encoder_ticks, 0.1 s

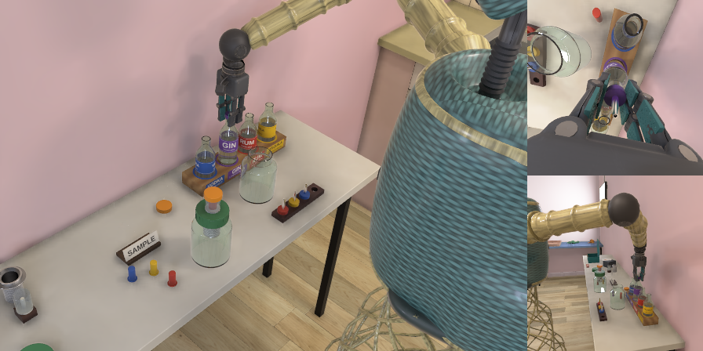R joints 108 45 56 105 97 66 -23, 734 -230 204, 1 0 -100, 98 -21 1, 28. Torso joints 800. Base. Camera -40 1032 1197, 35 -69 -63, -85 -51 8
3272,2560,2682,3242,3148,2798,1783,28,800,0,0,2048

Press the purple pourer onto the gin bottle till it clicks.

3265,2557,2679,3239,3143,2792,1785,20,800,0,0,2048
